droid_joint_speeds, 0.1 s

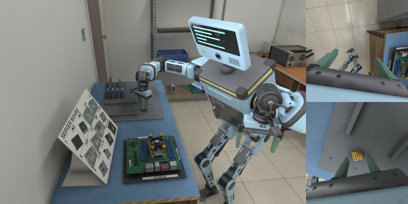R joints 115 75 -81 116 -90 93 24, 443 -386 45, 0 0 -100, 28 -96 -1, 48. L joints 151 75 -88 118 113 -113 93, 380 379 225, -1 0 -100, 71 -71 -1, 110. Torso joints 336. Base. Camera 1016 716 751, -44 -76 -48, -86 51 -1

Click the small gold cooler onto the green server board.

[-0.09, 0.01, -0.03, 0.00, -0.07, -0.10, -0.02, 0.49, 0.00, 0.00, 0.00, 0.00, 0.00, 0.00, 0.00, 0.00, 0.000, 0.000, 0.000, 0.00]
